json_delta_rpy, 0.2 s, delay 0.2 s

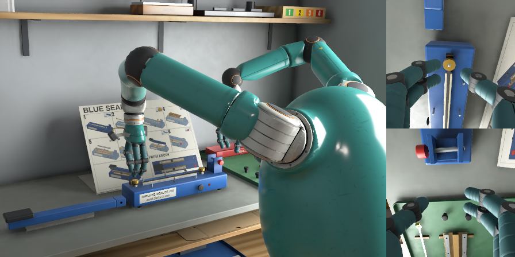R 439 -214 137, 0 -1 -100, 95 -31 0, 48, tips 0 -39 146, 12 27 147, -12 25 147. L 552 132 110, 0 0 -100, 95 -31 0, 26, tips 0 22 146, 12 -21 146, -12 -21 146. Base. Camera -426 1056 578, 61 -75 -24, -77 -64 2

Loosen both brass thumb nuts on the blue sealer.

{"right": {"position": {"x": 12.3, "y": 43.1, "z": -6.9}, "grip": 0.23, "thumb": {"thumb_x": 0.0, "thumb_y": -0.7, "thumb_z": -0.9}, "index": {"index_x": 0.0, "index_y": -2.1, "index_z": -1.0}, "middle": {"middle_x": 0.0, "middle_y": -2.8, "middle_z": -1.0}}}
